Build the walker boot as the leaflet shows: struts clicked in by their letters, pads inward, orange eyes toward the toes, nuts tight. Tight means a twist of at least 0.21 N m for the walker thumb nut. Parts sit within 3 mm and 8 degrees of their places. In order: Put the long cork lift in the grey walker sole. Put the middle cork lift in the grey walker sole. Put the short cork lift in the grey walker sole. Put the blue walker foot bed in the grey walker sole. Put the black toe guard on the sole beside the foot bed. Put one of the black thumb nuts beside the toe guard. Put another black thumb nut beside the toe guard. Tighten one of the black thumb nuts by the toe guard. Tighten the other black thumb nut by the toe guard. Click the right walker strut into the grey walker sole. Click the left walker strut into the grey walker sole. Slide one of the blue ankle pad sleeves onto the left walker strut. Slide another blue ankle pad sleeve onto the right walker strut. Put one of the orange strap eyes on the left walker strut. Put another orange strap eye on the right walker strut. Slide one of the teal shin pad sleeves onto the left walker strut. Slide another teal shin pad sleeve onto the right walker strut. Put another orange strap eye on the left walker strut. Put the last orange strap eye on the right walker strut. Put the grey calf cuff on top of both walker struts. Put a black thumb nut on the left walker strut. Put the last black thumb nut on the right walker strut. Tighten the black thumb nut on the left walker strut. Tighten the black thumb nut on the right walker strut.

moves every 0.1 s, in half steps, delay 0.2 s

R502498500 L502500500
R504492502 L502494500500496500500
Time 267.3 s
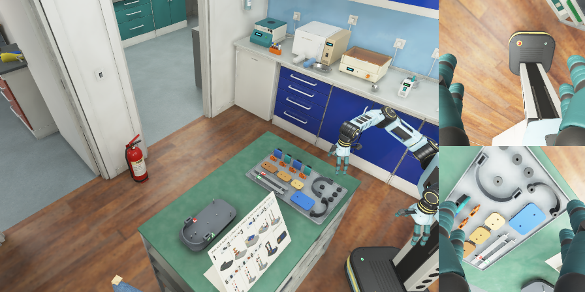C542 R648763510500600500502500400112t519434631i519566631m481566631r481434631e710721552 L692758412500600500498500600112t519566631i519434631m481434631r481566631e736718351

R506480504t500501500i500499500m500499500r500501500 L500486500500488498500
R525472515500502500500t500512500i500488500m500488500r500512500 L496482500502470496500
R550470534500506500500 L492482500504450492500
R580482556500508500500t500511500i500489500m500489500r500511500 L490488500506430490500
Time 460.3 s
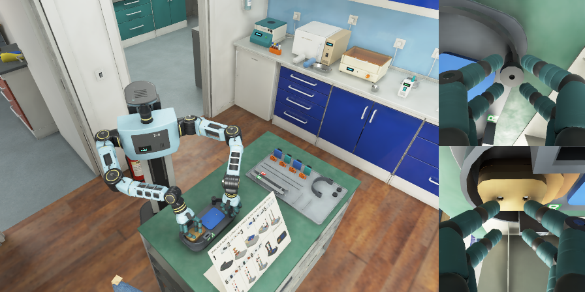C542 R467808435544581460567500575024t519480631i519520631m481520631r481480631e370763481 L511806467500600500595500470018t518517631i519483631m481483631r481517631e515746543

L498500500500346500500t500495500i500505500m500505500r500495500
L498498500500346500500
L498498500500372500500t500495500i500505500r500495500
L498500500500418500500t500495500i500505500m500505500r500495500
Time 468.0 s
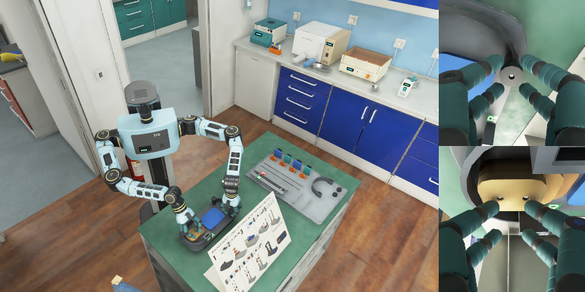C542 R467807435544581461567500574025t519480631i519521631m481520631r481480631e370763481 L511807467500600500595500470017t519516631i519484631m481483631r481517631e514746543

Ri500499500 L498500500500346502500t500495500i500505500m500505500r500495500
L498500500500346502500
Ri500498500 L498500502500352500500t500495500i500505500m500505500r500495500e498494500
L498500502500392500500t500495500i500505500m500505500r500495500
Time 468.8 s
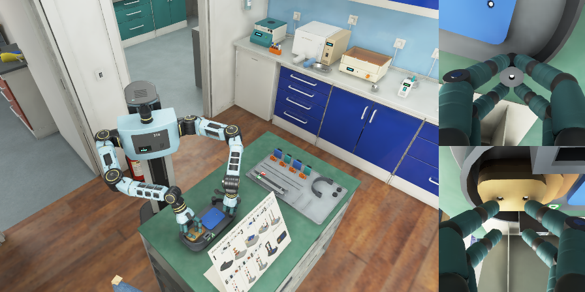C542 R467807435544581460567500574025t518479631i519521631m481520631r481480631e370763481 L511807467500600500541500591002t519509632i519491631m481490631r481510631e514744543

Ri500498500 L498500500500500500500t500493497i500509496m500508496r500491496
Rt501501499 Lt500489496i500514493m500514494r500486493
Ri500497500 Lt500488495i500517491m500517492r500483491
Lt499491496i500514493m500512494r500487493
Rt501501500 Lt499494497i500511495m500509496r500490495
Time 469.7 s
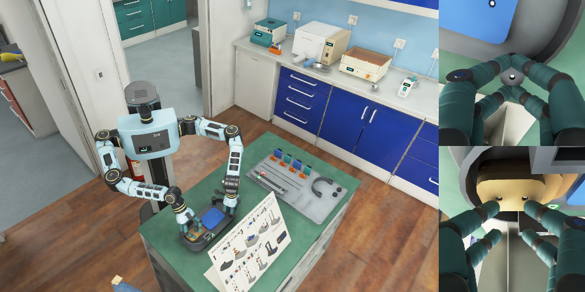C542 R467808435544581461567500575024t519480631i519520631m481520631r481480631e370763480 L511807467500600500546500589000t519505630i519493631m481497629r481504629e514745543

L498498500500652500500t499492496i500513493m500509495r500490495
Rt500500501 L500498500500654498500t499491496i500515493m500510495r500489494e498500496
L500498500500656498500i500516492m500511495r500488494
L500498500500656498500
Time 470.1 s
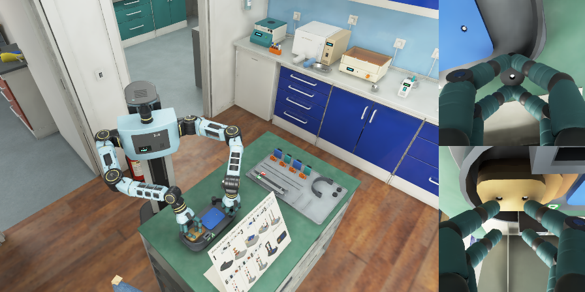C542 R467808435544581461567500575024t519480631i519520631m481520631r481480631e370763480 L511807467499600500595500530000t519505630i519493631m481497629r481504629e514746543

L498498500500656500500m500511494
L498498500500656500500t499492497m500511494r500488494
L498498500500656500500
L498498500500656500500
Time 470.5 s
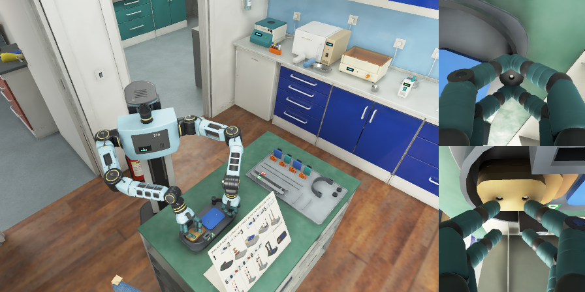C542 R467807435544581461567500574024t519480631i519520631m481520631r481480631e370763481 L511807467500600500590500455000t519503629i519495630m481497629r481503629e514746543

L498498500500656500500e498500496
L500500500500656500500
L500500500500656500500
L500500500500654500500
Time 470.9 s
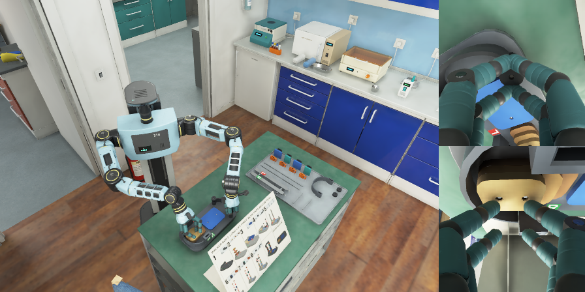C542 R467807435544581461567500574023t519480631i519520631m481520631r481480631e370763481 L511807467500600500512500401000t519502630i519495630m481497629r481503630e514747543

L500500500500654500500
L500500500500654500500
L500500500500656500500e500502502
Rt500499501 L500500500500656500500
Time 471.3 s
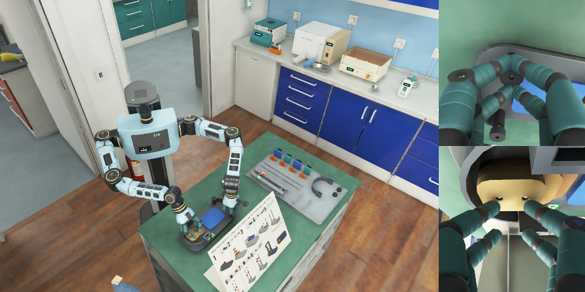C542 R467807435544581461567500574023t519480631i519520631m481520631r481480631e370763481 L511807467500600500431500427000t519502630i519495630m481497629r481504630e515748543

L498500500500656500500t499492496i500515493m500512494r500486493
Rt500499500 L498500498500656500500
L498500498500656500500
L498500500500656500500i500515492r500485492e500500500
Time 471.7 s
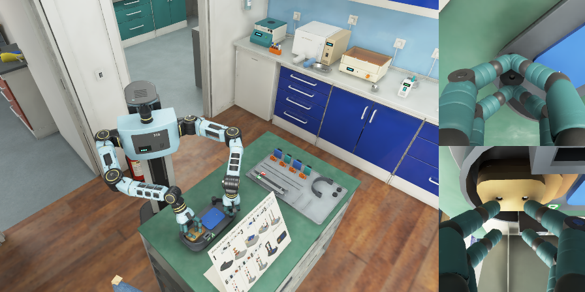C542 R467807435544581461567500574023t518480631i519520631m481520631r481480631e370763481 L511807467500600500400500496000t519502630i519495630m481498629r481505630e515748543

Rt501499500 L498500500500656500500
L498500500500656500500
L498500500500630500500t499494497i500513493m500510495r500487493
L498500500500582500500t499502499i500504497m500500499r500496497
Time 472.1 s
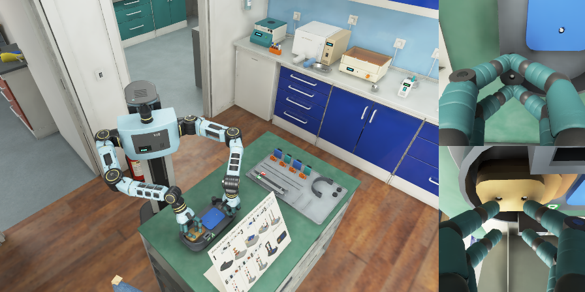C542 R467808436544581461567500574024t518480631i519520631m481520631r481480631e370763481 L512807467500600500433500574000t520502630i519495631m481498629r481505631e515748543

Lt499512501i500492500m500489501r500507500
Lt499515502i500488501m500485502r500512501
Lt499515502i500487501m500484503r500514502
Lt499511501i500488501m500486502r500513501
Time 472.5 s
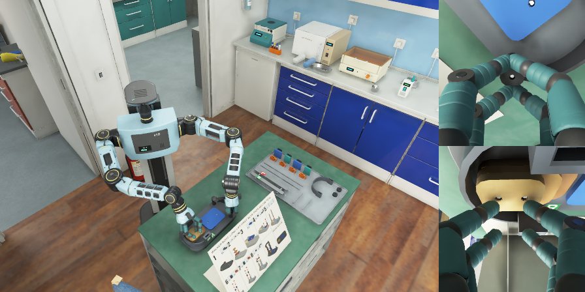C542 R467808436544581461567500575024t519480631i519520631m481520631r481480631e370763481 L512807467500600499484501599000t520504629i519494630m481497629r481505630e515749543

Lt500503500i500494500m500494501r500505500
Lt500499500i500499500m500499500r500501500
Rt501500501 L498500500500474500500i500502500m500502500r500498500
Ri500499500 L498500500500428500500t500498500
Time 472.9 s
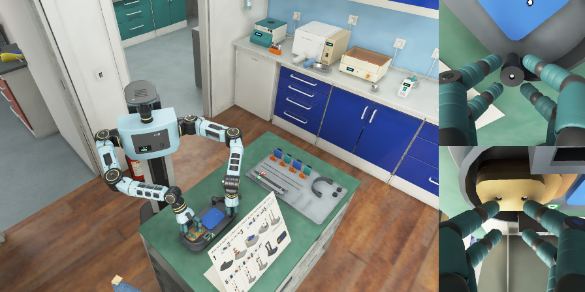C542 R467808436544581461567500575024t519480631i519520631m481520631r481480631e370763481 L512807467500600500485500599022t518519631i519481631m481481631r481519631e515749543

L498500500500384500500e496492494
L498498500500358500500
L498498500500348500500
L498498500500344500500
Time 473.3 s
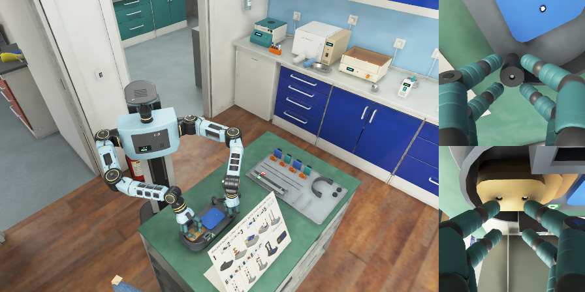C542 R467807435544581461567500575023t519480631i519520631m481520631r481480631e370764480 L511807467500600500447500585017t519517631i519483631m481483631r481517631e515748543

L498498500500344500500
Rt500498501 L498500500500344500500
L498500500500344500500
L500500500500344500500
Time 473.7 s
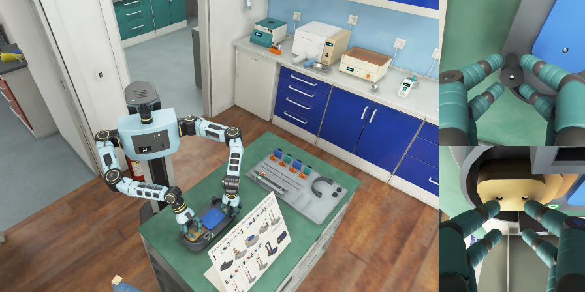C542 R467807435544581461567500575023t519481631i519520631m481520631r481480631e370764480 L511807467500600500403500524017t519517631i519483631m481483631r481517631e515748543

L500500500500344500500e498492496
Rt501498500 L498500500500346500500
L498498500500346500500
L498500500500346500500
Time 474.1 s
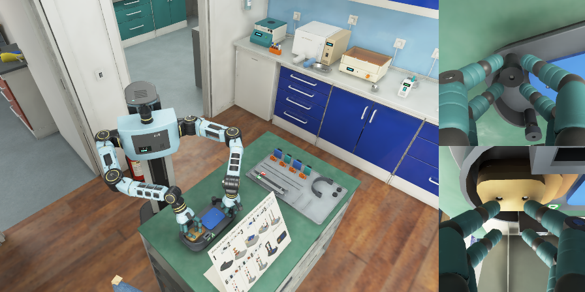C542 R467807435544581461567500574023t518480631i519520631m481520631r481480631e370763481 L512807467500600500427500432017t519517631i519483631m481483631r481517631e515747543

L498500500500344500500
L498500500500344500500
L498500500500344500500
L498498500500344500500e496490494
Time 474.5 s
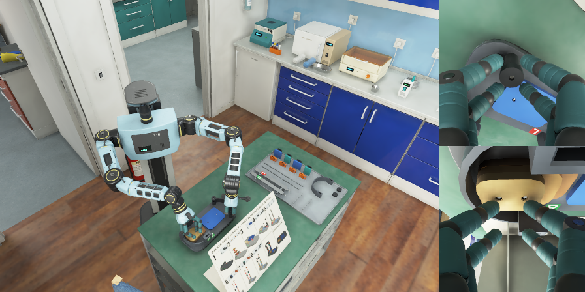C542 R467808435544581461567500575024t519480631i519520631m481520631r481480631e370763481 L512807467500600500505500400017t519517631i519483631m481483631r481517631e515747543

L498498500502344500500
L496498500502346500500
L498498500502346500500
L498500500500346500500
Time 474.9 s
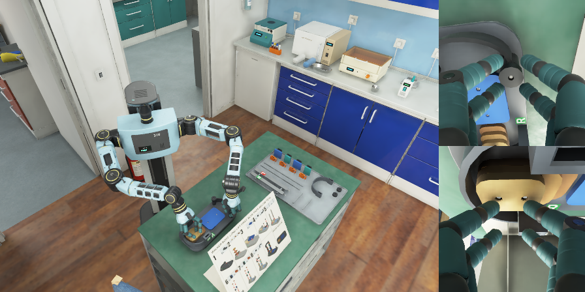C542 R467808436544581461567500575024t519480631i519520631m481520631r481480631e370764481 L512807467500600499574500432017t519517631i519483631m481483631r481517631e514746543

L498500500500344500500
Rt500499501 L498500500500344500500
L498500500500344500500t500495500i500505500m500505500r500495500
Ri500499500 L498500500500344500500
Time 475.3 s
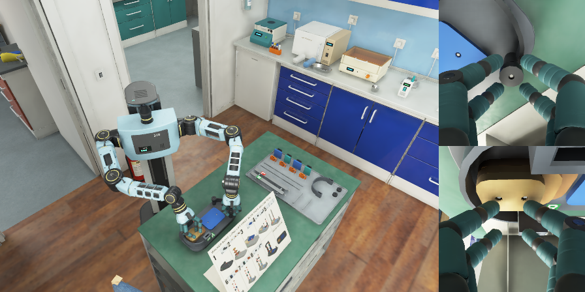C542 R467808435544581461567500575024t519480631i519520631m481520631r481480631e370764480 L512807467500600500597500524017t519517631i519483631m481483631r481517631e514746543

L498498500500372500500t500494500i500505500m500505500r500495500e498494498
L498498500500418500500t500494500i500505500m500506500r500495500
Rt501498501 Lt500494500i500505500m500505500r500495500
L498500500t500499500i500505500m500505500r500495500
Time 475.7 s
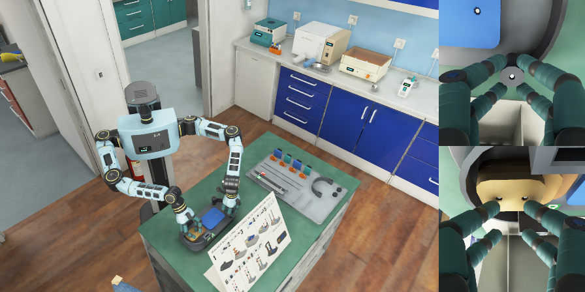C542 R467808435544581461567500574024t518480631i519520631m481520631r481480631e370764480 L511807467500600500555500584008t519512631i519487631m481487631r481513631e514745543

Li500506500r500495500
Lt500497499i500502499m500503499r500498499
Lt500492497i500508496m500508496r500493496
Lt500489496i500512494m500512494r500489494
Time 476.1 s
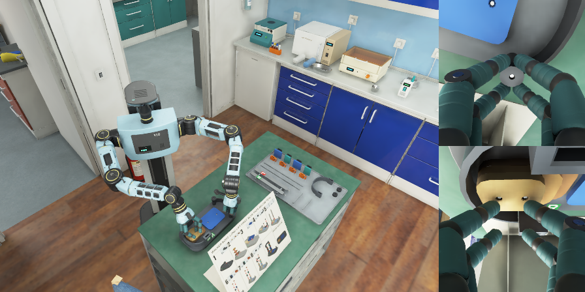C542 R467808435544581461567500574024t518480631i519520631m481520631r481480631e370763481 L511807467500600500540500591002t519510632i519492632m481491632r481508632e514745543

L498500500500508500500m500512494
L498498500500548500500
L498498500500596500500i500510495
L498498500500634500500
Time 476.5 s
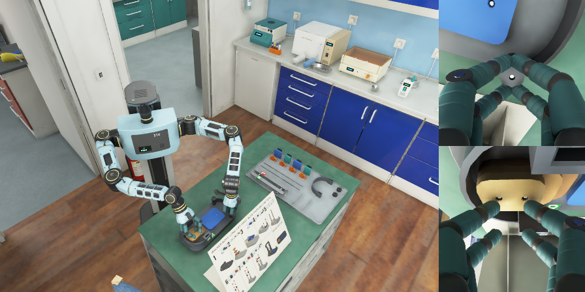C542 R467808435544581461567500574024t519480631i519520631m481520631r481480631e370763481 L511807467500600500543500590000t519506631i519493631m481494630r481507630e514745543

L498498500500650500500t499492496i500512494m500511495r500489495
L498500500500654500500t499491496i500513493m500513494r500487494e498498498
L500500500500654500500t499490495i500515492m500514493r500486493
L498498500500656500500
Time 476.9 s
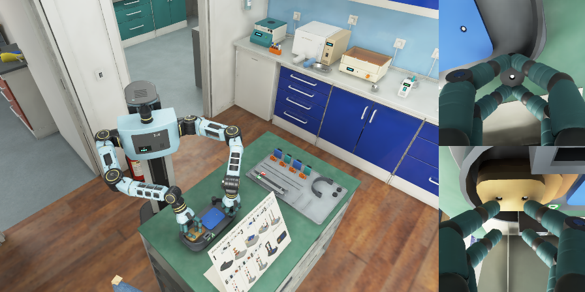C542 R467808435544581461567500574024t519480631i519520631m481520631r481480631e370763481 L511807467500600500591500540000t519505630i519493631m481494630r481506630e514746543

L498498500500656500500
L498498500500656498500
L500498500500656498500r500486493
L498498500500656498500
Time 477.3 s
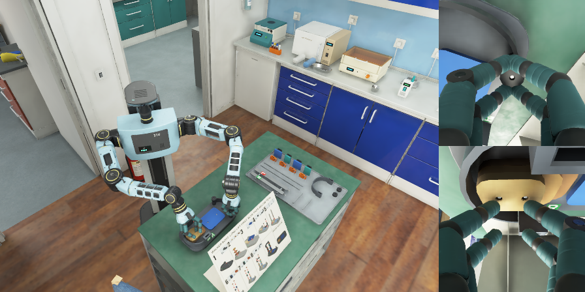C542 R467808435544581460567500574024t519480631i519520631m481520631r481480631e370763481 L511807467499600500589501455000t519502629i519495630m481494630r481506630e514746543

Rt501497501i500499501 L498500500500656500500
L498498500500654500500
L498498500500654500500e498498496
L498498500500656500500
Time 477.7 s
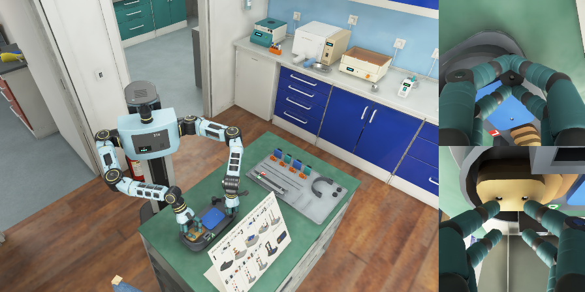C542 R467807436544581461567500574023t519480631i519520631m481520631r481480631e370763481 L511807467500600500522500403000t519501629i519495630m481494630r481506630e515747543

Rt501498500 L498498500500656500500
L498500500500656500500m500514493
Ri500501500 L498500500500656500500
L498500500500656500500
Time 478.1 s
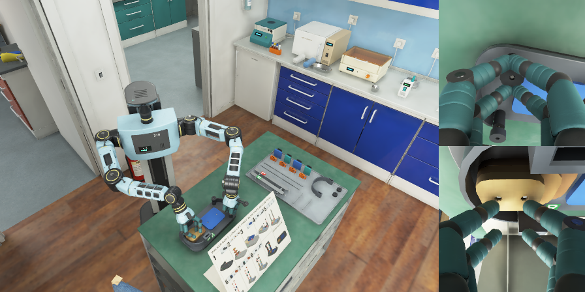C542 R467807436544581461567500575024t519479631i519519631m481520631r481480631e370763480 L511807467500600500431500428000t519501629i519495630m481494630r481506630e515747543

L498498500500656500500
L498500500500656500500e500502500
L498500500500656500500
Rt500498501 L498500500500654500500
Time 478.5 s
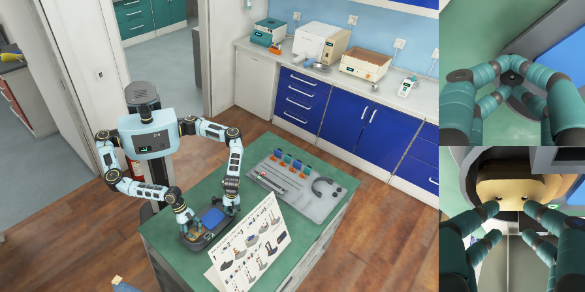C542 R467808435544581461567500575024t519480631i519520631m481520631r481480631e370763480 L512807467500600500400500496000t519502629i519494630m481494630r481506630e515748543

L498500500500654500500
L498500500500656500500
L498500500500648500500t499495497i500513493
L498500500500608500500t499499499i500508496m500508496r500492496
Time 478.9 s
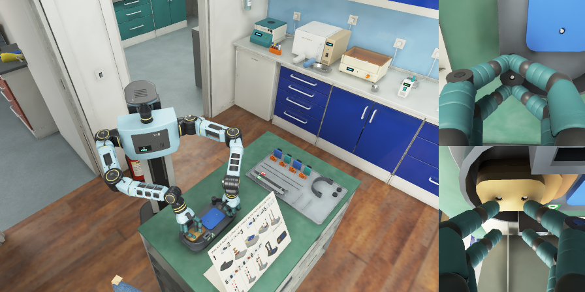C542 R467808435544581461567500575024t519480631i519520631m481520631r481480631e370763481 L511807467500600500433500574000t519502629i519494630m481494630r481506630e515749543

Lt499508501i500497499m500498499r500502499
Lt499514503i500490502m500490501r500510501
Lt499515503i500487502m500489501r500511501
Lt499514502i500487502m500488501r500511501
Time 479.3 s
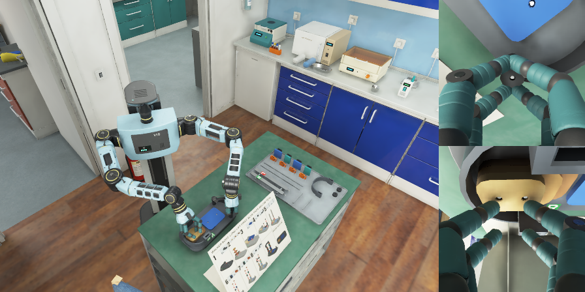C542 R467808435544581461567500574024t519480631i519520631m481520631r481480631e370763481 L511808467500600499485500599000t519504628i519494629m481493630r481507630e515750543

Lt500507501i500492501m500494501r500507501
Rt501498502i500501501 L498498500t500501500i500498500m500498500r500502500
L498498500500492500500t500498500i500501500m500501500r500499500
L498498500500452500500e498492498
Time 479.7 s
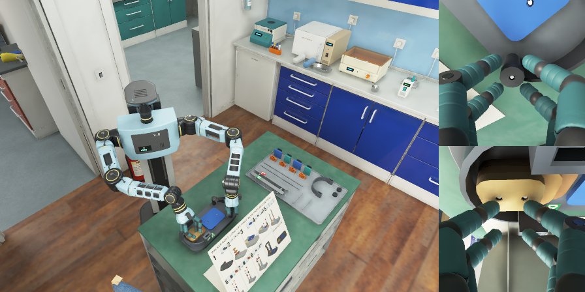C542 R467808435544581461567500574024t519480631i519520631m481520631r481480631e370763481 L512808467500600500485500599021t518519631i519482631m481482631r481518631e515750543

L498500500500404500500
L498500500500366500500
Rt501498500 L498500500502350500500
L498500500500346500500
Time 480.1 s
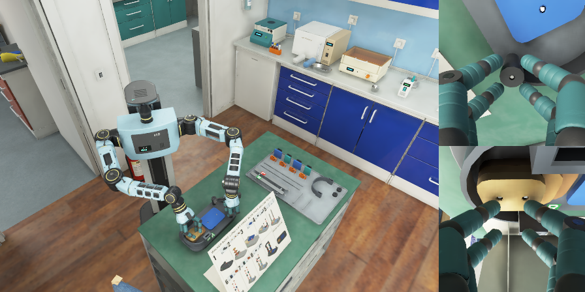C542 R467807435544581460567500574023t519481632i519520631m481520631r481480631e370763481 L511807467500600500447500585018t518517631i519483631m481483631r481517631e515749543

Rt501497500 L498500500500346500500
Ri500501500 L500500500500346500500e498494498
L500498500500344500500
Rt500498501 L498498500500344500500
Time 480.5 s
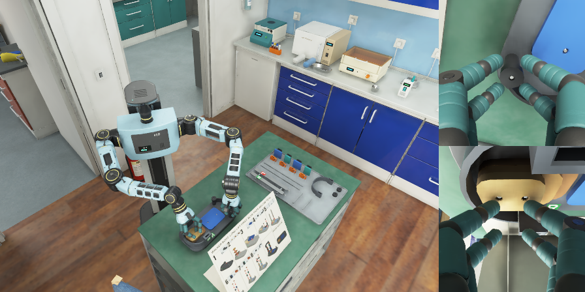C542 R467807435544581461567500575024t519480631i519520631m481520631r481480631e370763481 L511807467500600500403500525018t518517631i519483631m481483631r481517631e515749543

L498498500500344500500
L498500500500344500500
L498500500500344500500
L498500500500344500500e498494498
